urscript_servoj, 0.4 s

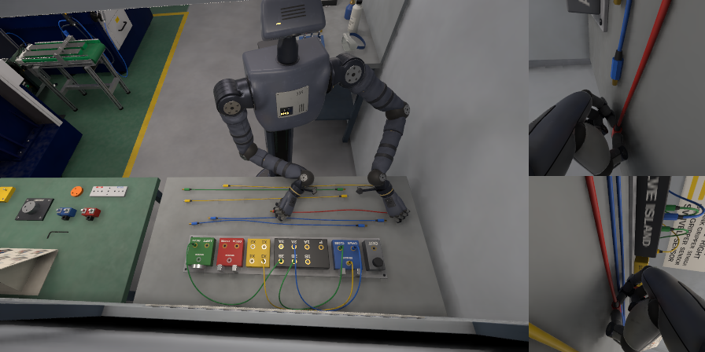R joints -1 -2 -43 96 -62 -105 29, 369 -153 3, -21 -73 -65, 96 -28 1, 1, tips 18 35 106, 18 58 109, 6 45 63, -10 42 56, -22 42 51. L joints 20 51 -54 98 -14 -62 33, 528 392 2, 21 70 -68, -96 28 0, 1, tips 18 -35 106, 19 -58 108, 7 -43 71, -10 -40 63, -21 -39 56. Torso joints 805. Base. Camera 760 -217 1053, -49 5 -87, 24 97 -8
servoj([-0.0158, -0.0293, -0.7488, 1.6723, -1.0737, -1.8372, 0.5072]) # right
rq_move(251) # right
set_thumb([0.018, 0.035, 0.106]) # right
set_index([0.018, 0.058, 0.109]) # right
set_middle([0.006, 0.045, 0.063]) # right
set_ring([-0.010, 0.042, 0.056]) # right
set_little([-0.022, 0.042, 0.051]) # right
servoj([0.3508, 0.8828, -0.9375, 1.7037, -0.2391, -1.0834, 0.5711]) # left
rq_move(253) # left
set_thumb([0.018, -0.035, 0.106]) # left
set_index([0.019, -0.058, 0.108]) # left
set_middle([0.007, -0.043, 0.071]) # left
set_ring([-0.010, -0.040, 0.063]) # left
set_little([-0.021, -0.039, 0.056]) # left
set_torso([0.805])
set_base([0.000, 0.000, 0.0000])

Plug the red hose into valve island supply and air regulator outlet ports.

servoj([-0.0140, -0.0300, -0.7472, 1.6654, -1.0702, -1.8357, 0.5073]) # right
rq_move(255) # right
set_thumb([0.021, 0.054, 0.094]) # right
set_index([0.023, 0.038, 0.095]) # right
set_ring([-0.011, 0.042, 0.056]) # right
set_little([-0.021, 0.041, 0.051]) # right
servoj([0.3508, 0.8787, -0.9395, 1.6967, -0.2400, -1.0809, 0.5707]) # left
rq_move(255) # left
set_thumb([0.020, -0.052, 0.095]) # left
set_index([0.022, -0.039, 0.096]) # left
set_middle([0.007, -0.043, 0.065]) # left
set_ring([-0.010, -0.041, 0.057]) # left
set_little([-0.021, -0.040, 0.052]) # left
set_base([0.000, 0.000, -0.0001])
